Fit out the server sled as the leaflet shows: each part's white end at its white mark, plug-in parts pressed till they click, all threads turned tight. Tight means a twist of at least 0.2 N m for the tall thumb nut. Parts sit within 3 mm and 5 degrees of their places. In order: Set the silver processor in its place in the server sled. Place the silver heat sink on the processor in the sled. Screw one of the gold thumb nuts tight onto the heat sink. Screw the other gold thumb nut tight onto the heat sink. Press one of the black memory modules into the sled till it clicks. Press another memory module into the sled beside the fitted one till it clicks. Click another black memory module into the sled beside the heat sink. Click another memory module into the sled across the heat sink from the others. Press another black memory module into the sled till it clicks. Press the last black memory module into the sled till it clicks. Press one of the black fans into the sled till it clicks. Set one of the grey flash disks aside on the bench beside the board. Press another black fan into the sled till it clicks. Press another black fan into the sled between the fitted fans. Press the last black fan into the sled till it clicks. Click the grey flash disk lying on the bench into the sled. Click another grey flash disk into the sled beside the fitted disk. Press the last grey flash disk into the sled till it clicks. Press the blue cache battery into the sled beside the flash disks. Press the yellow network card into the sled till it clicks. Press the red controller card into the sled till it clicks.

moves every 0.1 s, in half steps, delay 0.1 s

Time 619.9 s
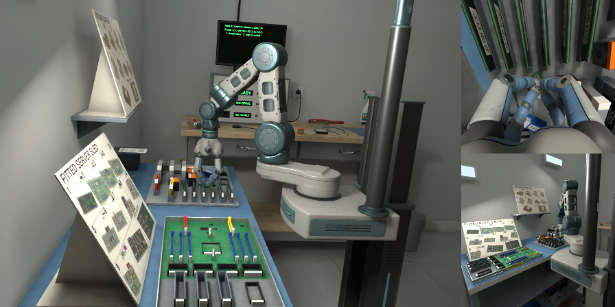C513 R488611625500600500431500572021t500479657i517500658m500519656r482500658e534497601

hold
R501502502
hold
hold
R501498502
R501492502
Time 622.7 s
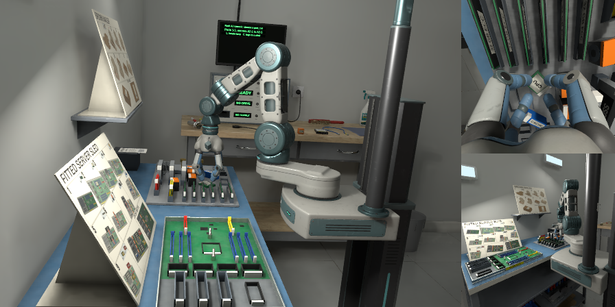C513 R488608625500600500431500572038t500471658i529500658m500528658r472500658e536496599

hold
hold
R500490500
R500480500
R502470499
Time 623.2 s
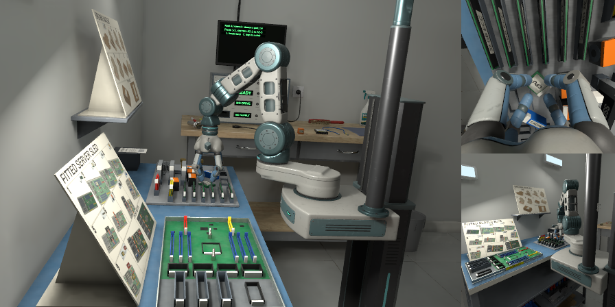C513 R488607625500600500431500572038t500471658i529500658m500528658r472500658e537496599

R502464499
R500462500
R498466501
R500474500
R500482500
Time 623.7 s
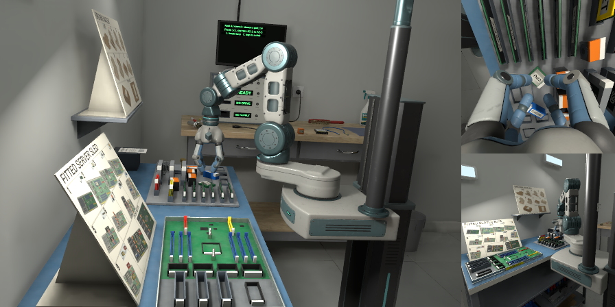C513 R488598625500600500431500572038t500471658i529500658m500528658r472500658e543496596

R500490500
hold
hold
R500500500i501500500m500501500r499500500
Rt500491503i514500504m500510503r486500504
Rt500470506i543500505m500530506r456500505
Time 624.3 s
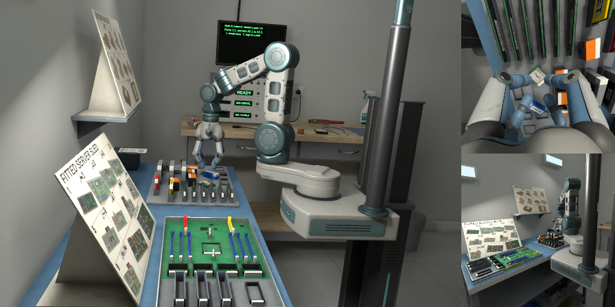C513 R488596625500600500431500572043t500469659i532500659m500531658r469500659e543496596

Rt500454503i571500494m500551503r428500494
Rt500448496i577500479m500553497r423500479
Rt500464494i555500476m500538494r445500476
hold
Ri511500491r488500490
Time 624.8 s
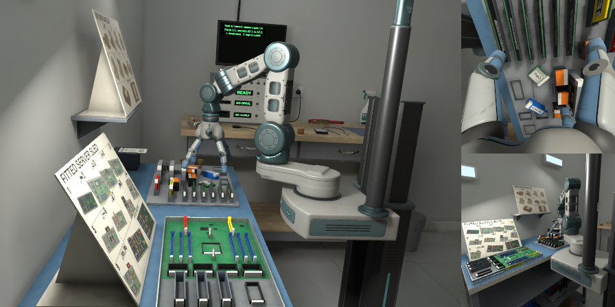C513 R488596625500600500431500572160t500408658i619500642m500591659r381500642e543496596

Ri505500496
Rt500506499m500495499
Rt500512500i502500499m500489500
Rt500511500m500489500
R500500500500502500500t500511500m500489500
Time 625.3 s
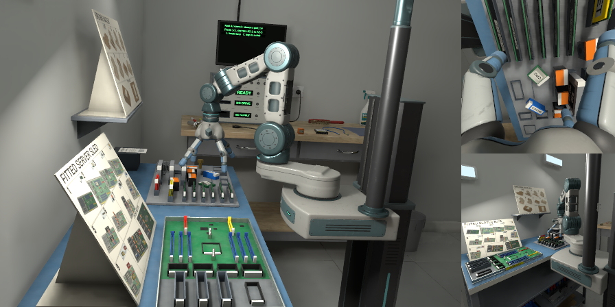C513 R488596625500600500431500572147t500417658i624500638m500584658r376500638e543496596

Rt500511499m500490499
Rt500511499m500490499
Rt500511500m500489500
R500500500500502500500t500513500m500488500
Rt500513500m500488500
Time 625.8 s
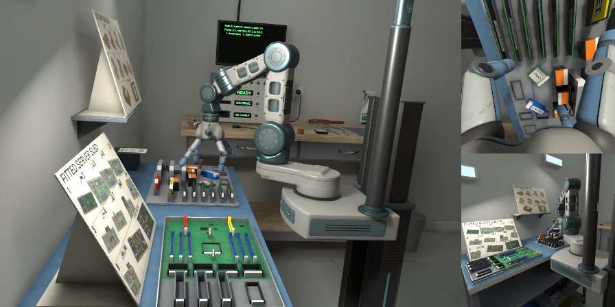C513 R488596625500600500432500573113t500435657i624500638m500567658r376500638e543496596

R500500500500504500500t500512500m500489500
Rt500512500m500488500
R500500500500504500500t500512500m500488500
Rt500512500m500488500
R500500500500504500500t500512500m500488500
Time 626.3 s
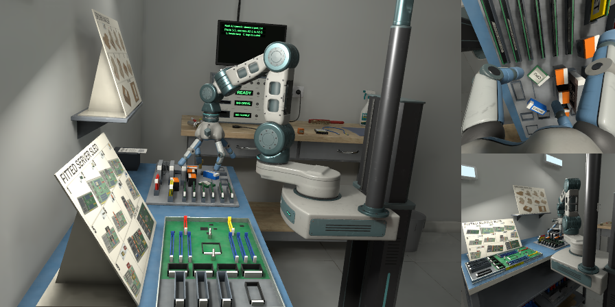C513 R488596625500600500434500575076t500455657i624500638m500550658r376500638e543496595

R501500502500504500500t500512500m500488500
R501500502500504500500t500505500m500487500
R500498500500506500500t500505500m500493500
R500498500500506500500t500504499i499500501m500495498r500500501
R500500500500506500500t500502500i499500500m500496500
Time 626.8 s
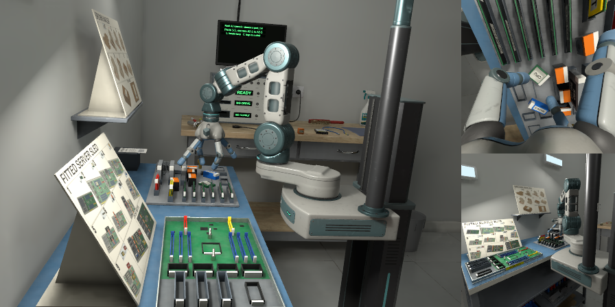C513 R488596625500600500438500578049t500467657i624500638m500535657r376500638e543496595

R500500500500506500500t500502499i499500501m500494498
R500500500500506500500t500500501i501500499m500498501
R500500500502506499500t500503499i500500501m500497499
R500500500502506499500t500499500i500500499m500501500
R500500500500508500500t500499500m500501500
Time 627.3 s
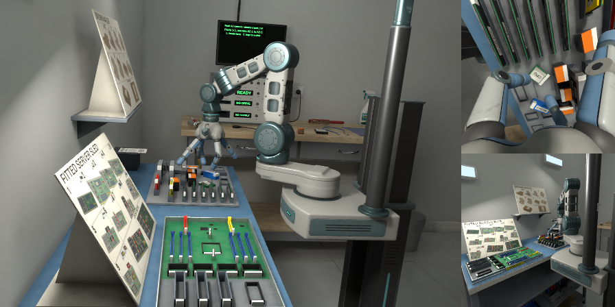C513 R488596625500600500442500581043t500469657i624500638m500531657r376500638e543496595

R501500502500508500500
R501500502500508500500m500501501
R500500500500508500500
R500500500500508500500
R500500500500508500500
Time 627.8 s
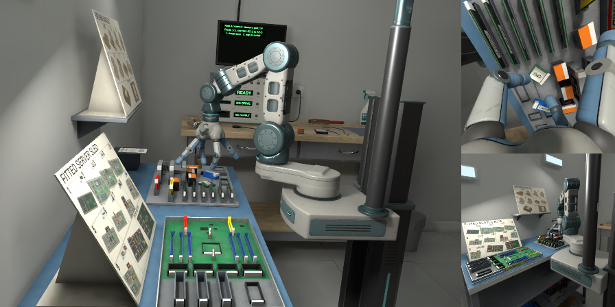C513 R488596626500600500449500586046t500468657i624500638m500533657r376500638e542496594

R500500500500508500500
R500500500500508500500
R501500502500508500500
R501500502500508500500
R500500500500508500500
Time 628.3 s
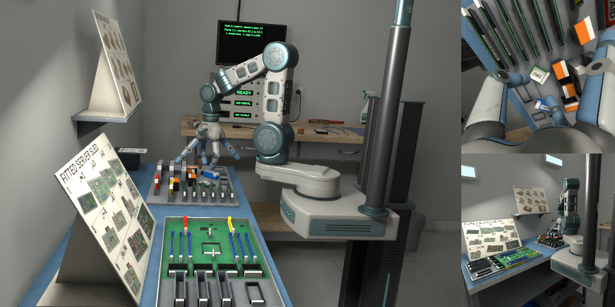C513 R488596626500600500455500589046t500468657i624500638m500533658r376500638e542496594

R500500500500508500500
R500500500500508500500
R500500500500506500500
R500500500500506500500
R501500502500506500500
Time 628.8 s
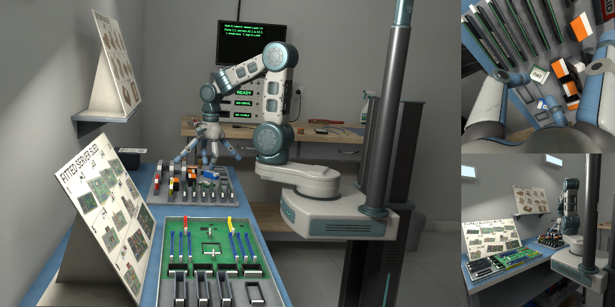C513 R488596626500600500462500592046t500468657i624500638m500533658r376500638e542496594

R501500502500506500500
hold
R500498500500504500500
R500498500500504500500
R500500500500504500500
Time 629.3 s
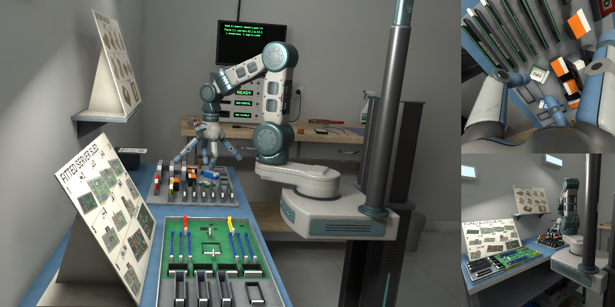C513 R488596626500600500466500594046t500468657i624500638m500533658r376500638e542496593

R500500500500504500500
R500500500500504500500
hold
R500500500500502500500
hold
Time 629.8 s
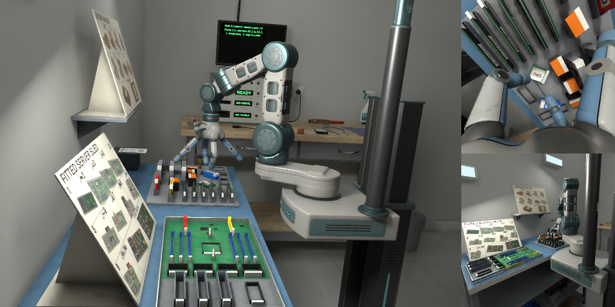C513 R488596626500600500468500595046t500468657i624500638m500533658r376500638e542496593

R500500500500502500500
hold
hold
R500512500
R500526500
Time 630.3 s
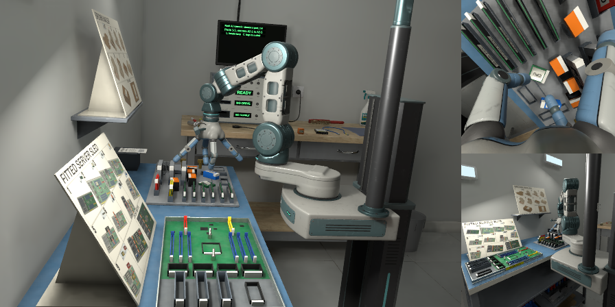C513 R488597626500600500469500595046t500468657i624500638m500533658r376500638e541496594

R500544500500502500500
R500554500
R500546500
R500530500
R502514499
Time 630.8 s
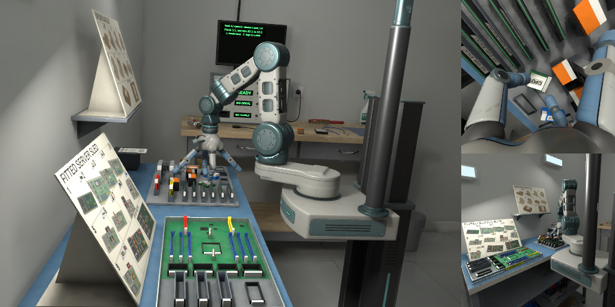C513 R488608626501600500470500595046t500468657i624500638m500533658r376500639e535496597

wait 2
R500500500
hold
R500504500
R498508501500496500500
R498512501
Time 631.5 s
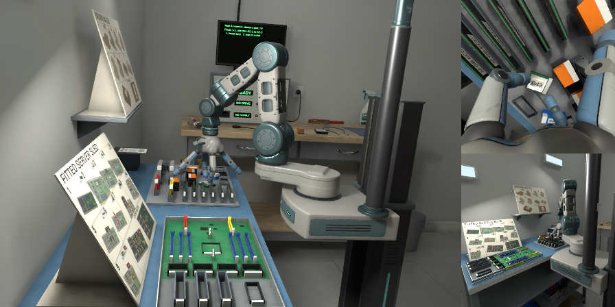C513 R488609626500600500470500595046t500468657i624500638m500533658r376500639e534497598

R500514500
R500510500
R500506500501498502500
hold
R500502500500500500500
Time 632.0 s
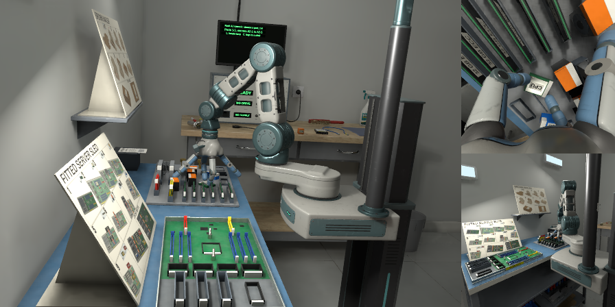C513 R488612626500600500468500595046t500468657i624500638m500533658r376500639e533497599

R500500500
hold
Rt500504500m500495500
hold
Rt500504500m500495500
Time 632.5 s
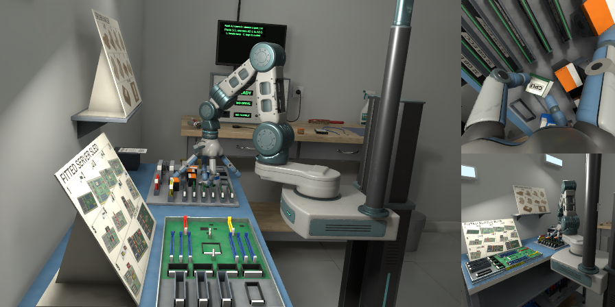C513 R488612626500600500468500595042t500470657i624500638m500531658r376500639e532497599

Rt500499500m500495500
Rt500501499m500496498
Rt500505498i498500502m500491496r502500502
Rt500507498i494500506m500491496r506500505
Ri493500506r507500506
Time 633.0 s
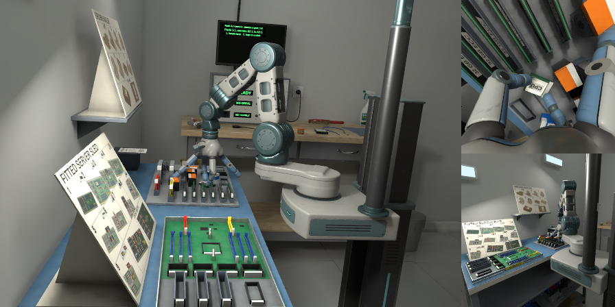C513 R488612626500600500468500595035t500472657i623500639m500526657r377500639e532497599

Ri492500506m500492497r507500506
Ri493500506r507500505
Rt500505498i493500505r507500505
Ri493500505m500491496r507500505
R500496500i494500504r507500505
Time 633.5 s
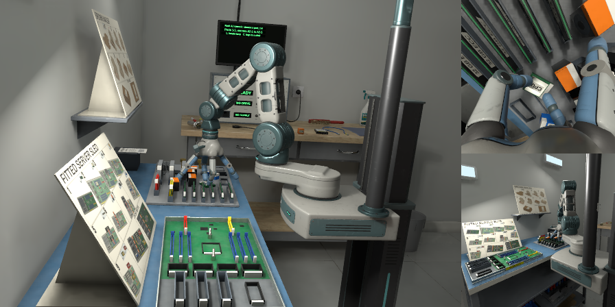C513 R488612626500600500468500595034t500473657i612500648m500526657r388500648e532497599

R500490500t500505498i494500504r507500504
R500486500t500503499i496500502m500496499r502500501
R500486500t500495502i503500498m500508504r495500497
R500490500t500499503i518500486m500504505r481500486
hold
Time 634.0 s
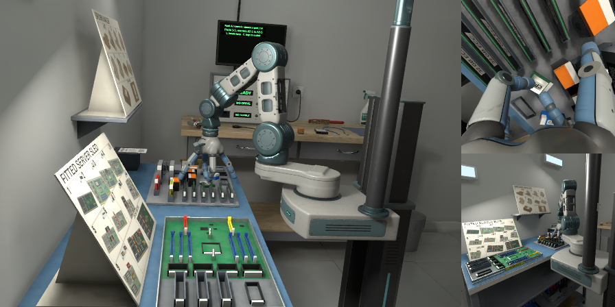C513 R488609626500600500468500595026t500476656i608500651m500520655r391500650e534497598

Rt500503501m500498501
R500500500t500505500m500495500
Rt500505500m500495500
Rt500505500m500495500
Rt500505500m500495500
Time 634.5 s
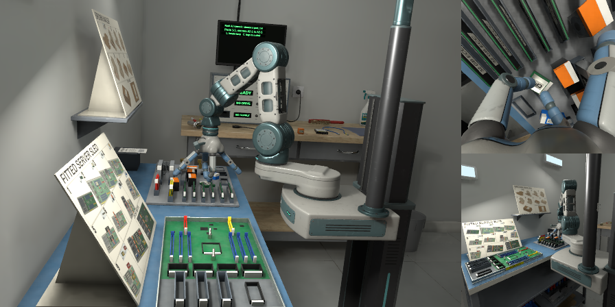C513 R488609626500600500468500595017t500481657i623500638m500517658r376500638e535497598

Rt500505500m500495500
Rt500505500m500495500
Rt500505500m500495500
Rt500505500m500495500
Rt500488500m500513500
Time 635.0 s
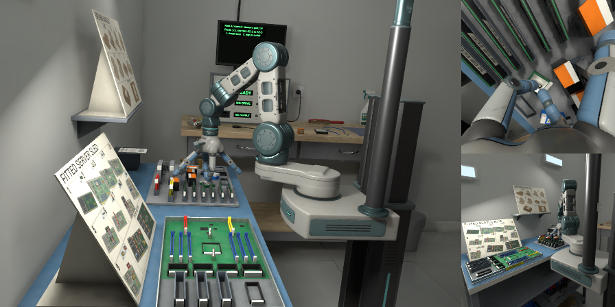C513 R488609626500600500468500595002t500489658i623500638m500510658r376500638e535497598

Rt500481500m500520500
hold
hold
hold
hold
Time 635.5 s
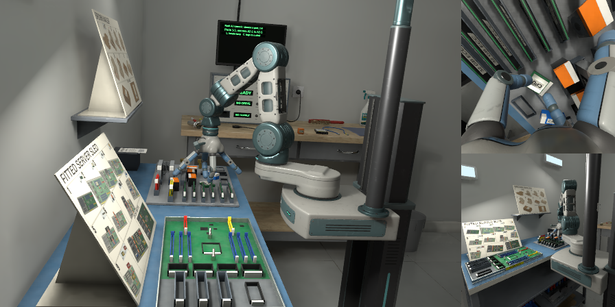C513 R488609626500600500468500595039t500471658i623500638m500529658r376500638e535497598

R500502500
R498506501
R498510501500502500500
R499510498
R499510498
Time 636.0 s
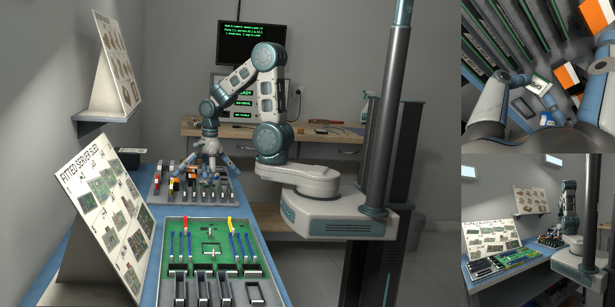C513 R488610626500600500469500595040t500471658i623500638m500529658r376500638e533497598

R500506500
R500504500
hold
R500502500
hold
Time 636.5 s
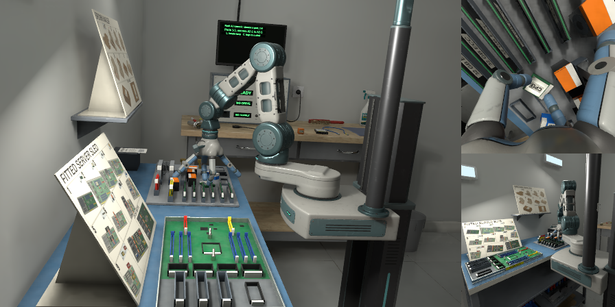C513 R488612626500600500469500595040t500471658i623500638m500529658r376500638e532497599

hold
R500502500
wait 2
R500502500
hold
R500502500
hold
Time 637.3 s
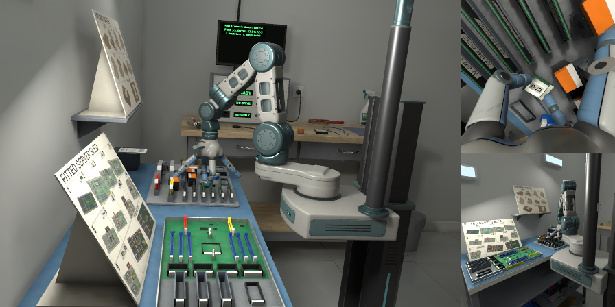C513 R487613626500600500469500595040t500471658i623500638m500529658r376500638e532497599

R500502500
R500504500
R500500500
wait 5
Rm500495500
hold
R500500500m500494500
Rm500493500
Rm500493499
Rm500493499
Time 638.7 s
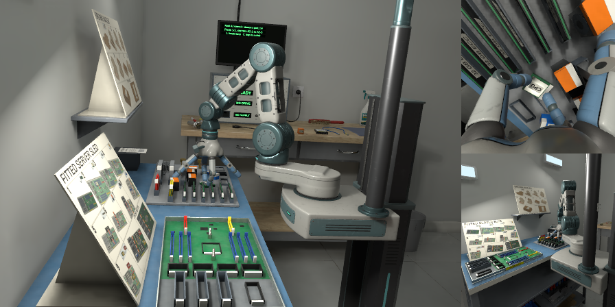C513 R487612626500600500469499595035t500470658i623500638m500524658r376500638e532497599

Rt500504499m500494498
Rt500507497i496500504m500489495r503500502
Rt500510496i493500506m500485492r506500506
Rr507500506
Ri493500505r507500505
Ri493500505r507500505
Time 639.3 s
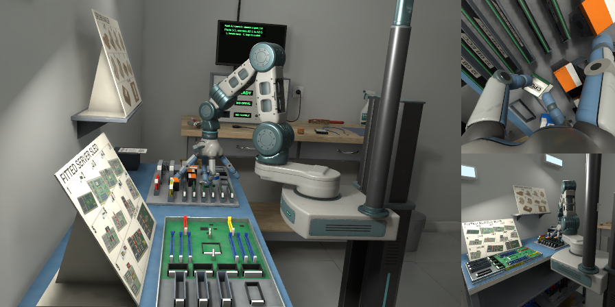C513 R487612626500600500469499595032t500473657i616500644m500524658r383500644e532497599

Ri493500505r507500505
Ri493500505r507500505
Ri493500505r507500505
Ri493500504r507500504
Ri493500504r506500503
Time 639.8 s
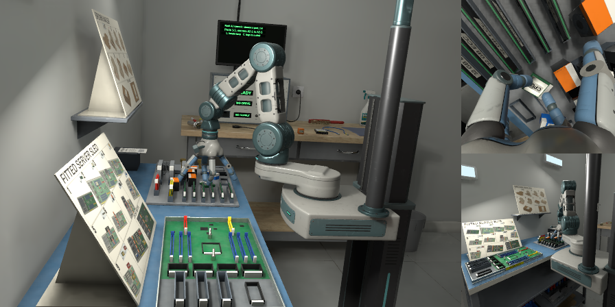C513 R487612626500600500469500595032t500473657i606500652m500524658r394500652e532497599

hold
R501500498i495500502r505500503
Rr506500503
R500498500i497500501
R501496502
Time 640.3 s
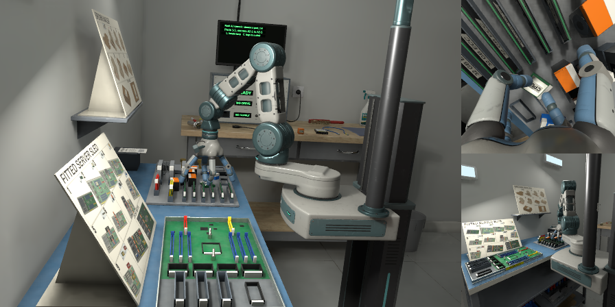C513 R488612626500600500469500595031t500473657i599500655m500523657r402500656e532497599

R500494500
R500492500i499500501
R500488500
R500486500
R500488500
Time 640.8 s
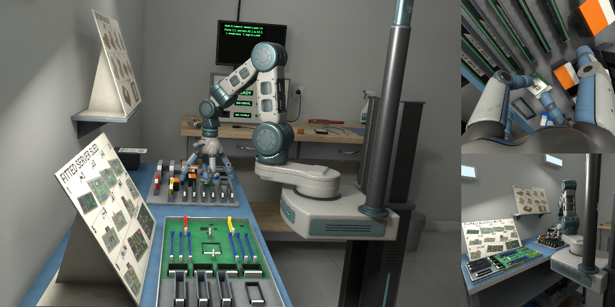C513 R488609626500600500469500595027t500474656i598500656m500521656r403500656e534497598

R500490500
hold
R500496500
hold
hold
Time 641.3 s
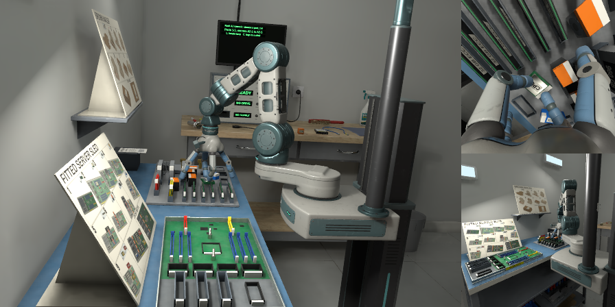C513 R488608626500600500469500595027t500474656i598500656m500521656r403500656e535497597

R499490498499498498500
R500476492499494498500
R501458477500484500500
R503448455500472500500
R504456430500458500500
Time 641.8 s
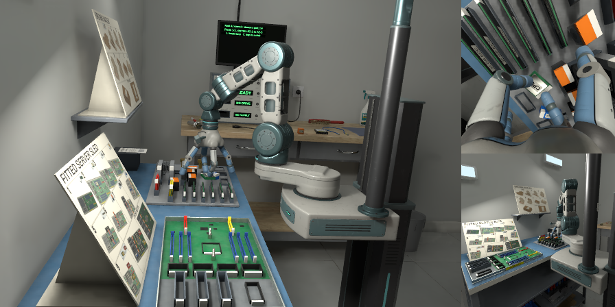C513 R488600621500600500458500591027t500474656i598500656m500521656r403500656e541496592

R506472408500444500500
R507486391498432501500
R508494379498424499500
R509498374499420498500
R508500372499420498500
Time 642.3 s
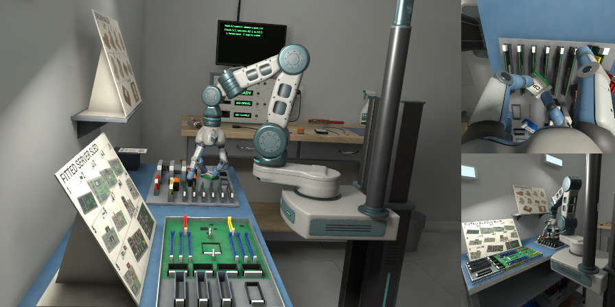C513 R490596592500600500412500548027t500474656i598500656m500521656r403500656e554497583

R508500372499420498500
R508500372500420500500
R508500372500420500500
R508500372498420501500
R509500374498420501500
